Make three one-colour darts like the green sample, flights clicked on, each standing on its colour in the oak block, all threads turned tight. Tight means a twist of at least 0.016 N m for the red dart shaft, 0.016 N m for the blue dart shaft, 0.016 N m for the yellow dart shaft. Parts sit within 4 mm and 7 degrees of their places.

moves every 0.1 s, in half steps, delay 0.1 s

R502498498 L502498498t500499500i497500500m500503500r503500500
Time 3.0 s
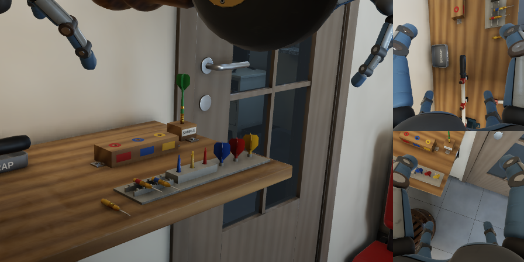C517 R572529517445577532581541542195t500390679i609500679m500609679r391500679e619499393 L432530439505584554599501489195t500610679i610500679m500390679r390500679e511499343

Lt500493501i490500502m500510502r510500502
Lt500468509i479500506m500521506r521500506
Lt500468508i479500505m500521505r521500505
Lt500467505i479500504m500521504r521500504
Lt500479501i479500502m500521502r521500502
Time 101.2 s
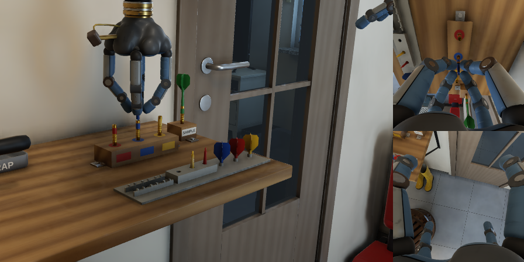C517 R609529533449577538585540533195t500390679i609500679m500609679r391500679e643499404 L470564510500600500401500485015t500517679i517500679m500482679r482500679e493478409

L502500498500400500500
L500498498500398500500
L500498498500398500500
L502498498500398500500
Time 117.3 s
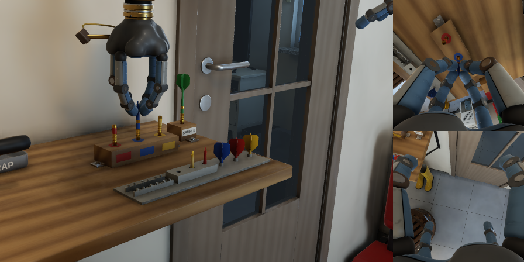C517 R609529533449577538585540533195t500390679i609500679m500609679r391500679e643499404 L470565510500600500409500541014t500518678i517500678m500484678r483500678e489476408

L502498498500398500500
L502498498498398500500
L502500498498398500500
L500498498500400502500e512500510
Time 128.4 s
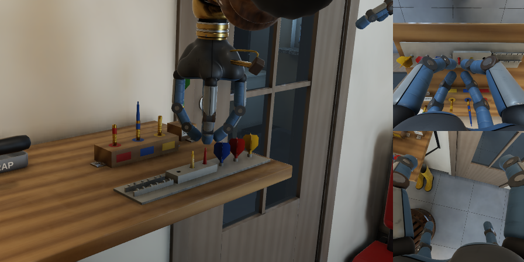C517 R609529533449577538585541533195t500390679i609500679m500609679r391500679e643500404 L506571487500600500501500400020t500520679i520500678m500480678r480500679e522496384

L500506498
L500516496
L500526494
L498530494
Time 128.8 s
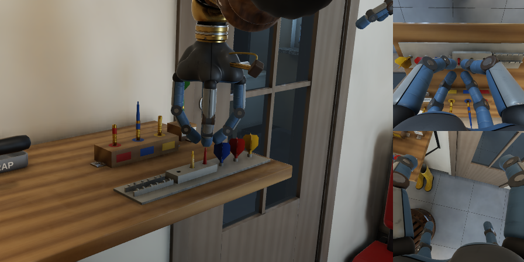C517 R609529533449577538585541533195t500390679i609500679m500609679r391500679e643500404 L506573487500600500500500400020t500520679i520500678m500480678r480500679e522496384

L498528496
L500526498
L500520498
L500512496
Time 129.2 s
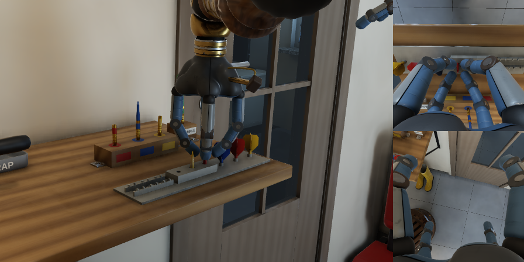C517 R609529533449577538585540533195t500390679i609500679m500609679r391500679e643500404 L505579487500600500500500400020t500520679i520500678m500480678r480500679e522496384

L500504498
hold
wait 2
Lt500495500i496500500m500504500r505500500
hold
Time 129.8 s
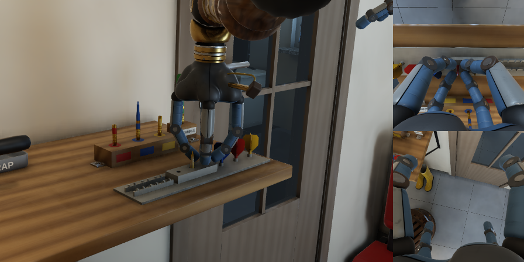C517 R609529533449577538585541533195t500390679i609500679m500609679r391500679e643500404 L505581487500600500500500400020t500520679i519500678m500480679r480500679e522496384

Lt500495500i496500500m500505500r506500500
Lt500495500i495500500m500505500r506500500
Lt500495500m500505500r506500500
Lt500495500i495500500m500505500r506500499
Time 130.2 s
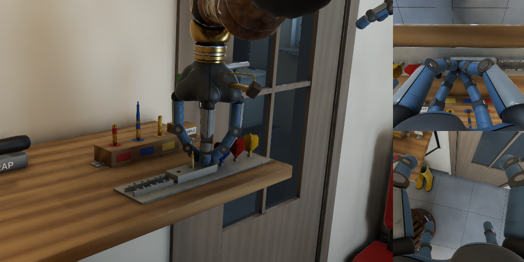C517 R609529533449577538585541533195t500390679i609500679m500609679r391500679e643500404 L505581487500600500500500400007t500513679i514500679m500486679r487500680e522496384

Lt500494500i495500500m500505500r507500499
Lt500498500i494500500m500502500
Lt500495497i494500496m500507496r507500496
Lt500488492i483500489m500518488r518500488
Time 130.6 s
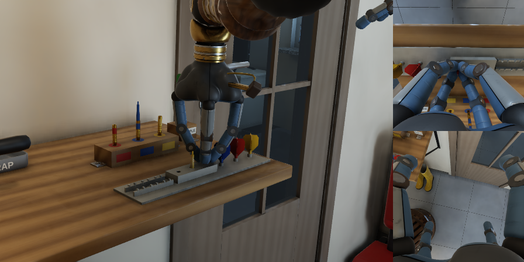C517 R609529533449577538585541533195t500390679i609500679m500609679r391500679e643499404 L505581487500600500500500400003t500510680i512500680m500488680r490500681e522496384

Lt500481487i474500481m500528481r528500480
Lt500480486i471500479m500530479r530500478
L502496498
L502490496
